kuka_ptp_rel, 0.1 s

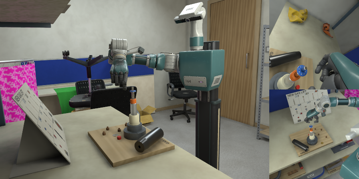R joints 103 49 -88 103 95 -62 9, 551 -72 224, 0 1 -100, 68 74 1, 19, tips 17 23 107, 17 70 107, 6 44 73, -10 41 61, -22 40 56. Torso joints 658. Camera 1146 587 384, -70 -70 -17, -70 71 -5

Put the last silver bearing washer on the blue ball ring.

PTP_REL {A1 -0.99, A2 0.54, A3 -1.88, A4 1.79, A5 -6.24, A6 0.58, A7 8.27}
GRIP(18.1)
SET_ring({ring_x 0.0, ring_y -0.1, ring_z 1.0})
